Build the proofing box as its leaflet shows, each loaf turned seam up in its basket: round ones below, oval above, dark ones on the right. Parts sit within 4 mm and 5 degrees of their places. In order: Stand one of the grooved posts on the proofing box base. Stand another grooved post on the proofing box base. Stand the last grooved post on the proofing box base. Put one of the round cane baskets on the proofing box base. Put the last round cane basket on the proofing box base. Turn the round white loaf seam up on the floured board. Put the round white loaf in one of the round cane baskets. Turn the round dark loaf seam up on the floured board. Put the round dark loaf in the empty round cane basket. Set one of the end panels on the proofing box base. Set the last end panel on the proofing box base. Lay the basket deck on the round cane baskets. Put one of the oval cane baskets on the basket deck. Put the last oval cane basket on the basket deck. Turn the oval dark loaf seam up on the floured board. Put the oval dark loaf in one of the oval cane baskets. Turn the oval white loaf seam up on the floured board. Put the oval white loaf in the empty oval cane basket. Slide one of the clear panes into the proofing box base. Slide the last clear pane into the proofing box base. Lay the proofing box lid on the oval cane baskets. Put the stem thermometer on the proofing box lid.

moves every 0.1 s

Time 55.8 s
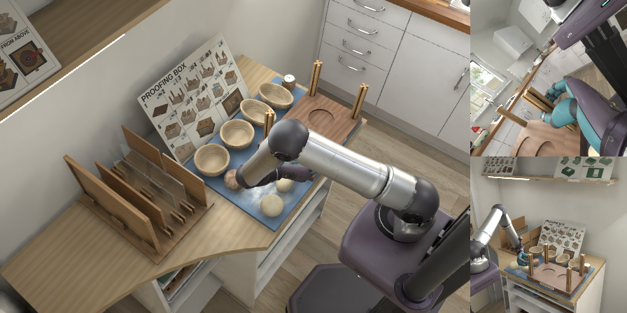C555 R561779453562511578578499438025t515527625i523567625m506567626r490543556l478541551e530696405

Ri501504500r500497503l500499504
Rt500498500i500501500m500502500r500498506l500499503
Rr500499504l501499505
R499497497
R494494491r500500502l500500503
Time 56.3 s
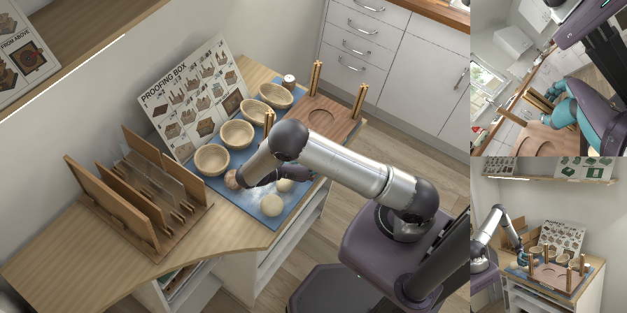C555 R561778453562511578578499438031t515524625i523570625m506570626r490541562l479540557e530696405

R491491486r500500502l500500502
R489491485r500500502
R492492488r500500502
R495495493r500500502l501500501
Rr500500502
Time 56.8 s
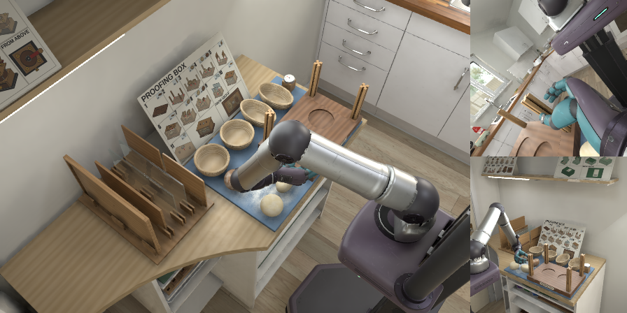C555 R557776448562511578578498438031t515524625i523569625m506570626r490540565l478540559e530694402

hold
hold
R498500496499494498500t500505500i500496500m500495500
R493499491498488495500
R487499484496480491500t500502499i501500500m500499499
R483498480494475488500t500507499i500498500m500497499r500500499
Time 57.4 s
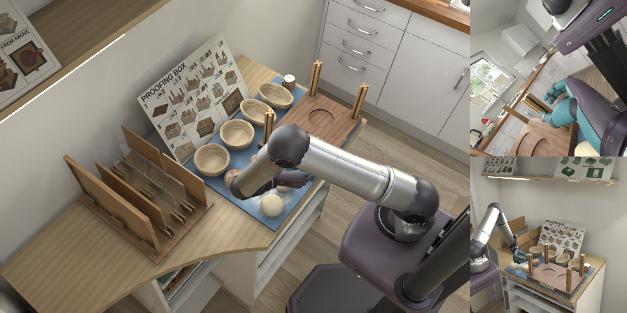C555 R554775446554510584584494447023t515528625i523566625m506566625r490540566l479540559e529694397

R478497481493470486500t500501500m500499500r499500500
R475494484493468484500i500498500
R472491489493467482500r500500501
R469488494493468481500
R467485499493468480500
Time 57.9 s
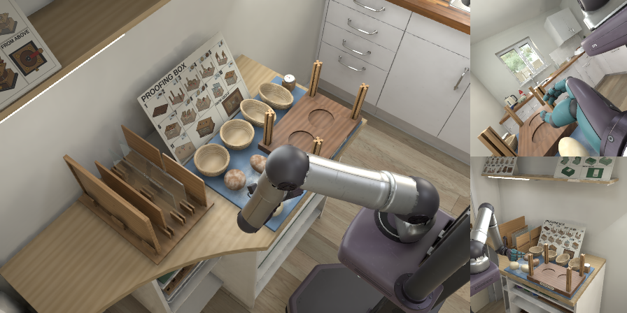C555 R543773441519510598595472484021t515529624i524565625m506565625r490540566l479540559e528694383

R464482504493469480500
R462479509493469479500
R461477513493469478500
R460476515493470478500
R461477516493470477500e517471493
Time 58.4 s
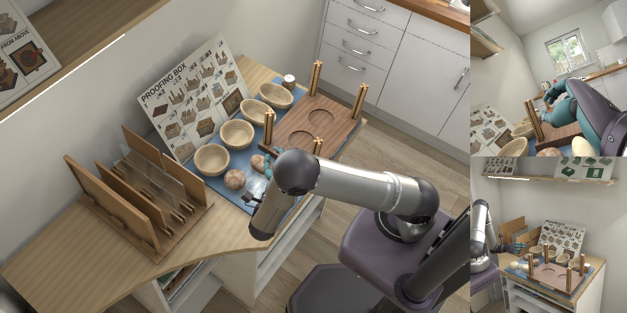C555 R524765444477522595576443532021t515529625i524565625m506565625r490540566l479540559e532686377

R463479516493470477500e519470495
R466482515494470477500
R469486513494470477500
R472489512494470477500
R475492510494470477500
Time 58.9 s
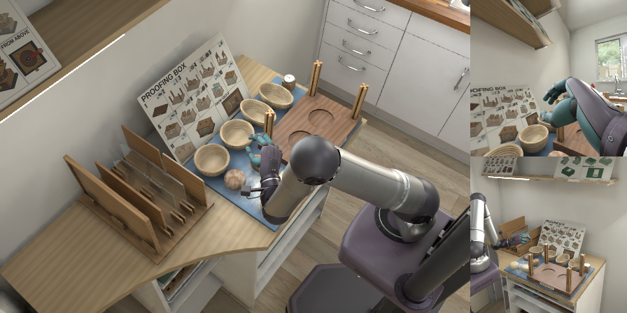C555 R508759449450542576534429562021t515529625i524565625m506565625r490540566l479540559e540674377

R478495509494470477500
R481499507494469477500
R484503506495469477500
R486507505495470477500
R488510505495470477500
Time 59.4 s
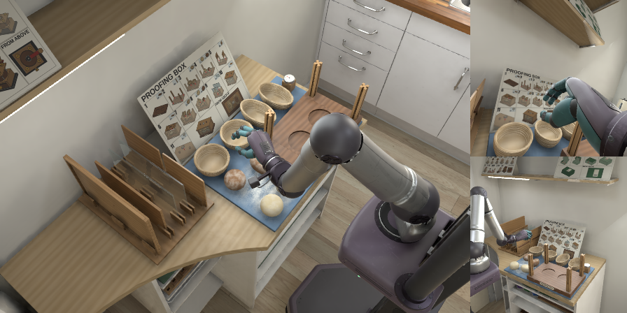C555 R498760450441565548481431570021t515529625i524565625m506565625r490540566l479540559e549664383

R489514507496470477500
R491518510496469477500
R493523513497469477500
R495528516498469478500
R498534519499469478500
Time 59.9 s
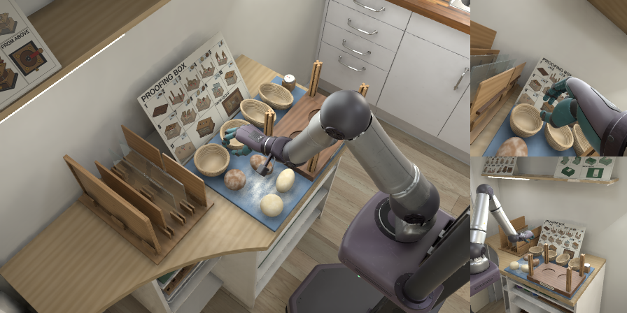C555 R493769452451585521433448553021t515529625i524565625m506565625r490540566l479540559e554661395

R500541522499469479500e494520547
R503546525499470480500
R504548524500473482500
R503543520500479486500
R502534513500486491500
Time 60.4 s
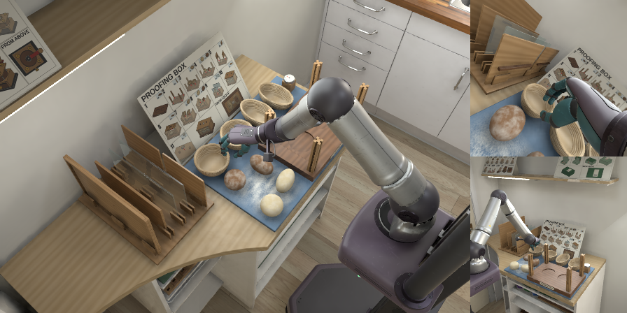C555 R493788460471595505407470520021t515529625i524565625m506565625r490540566l479540559e550671413

R501521507
hold
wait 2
R501499500500500500500
hold
hold
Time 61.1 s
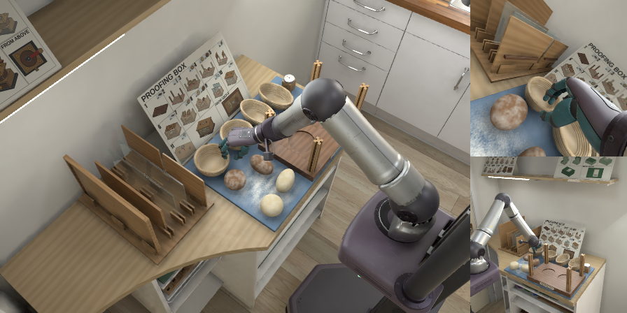C555 R494793461474597503404474514021t515529625i524565625m506565625r490540566l479540559e548675417

hold
R498508500
R495517500
R494523500
R494523500
R497515500
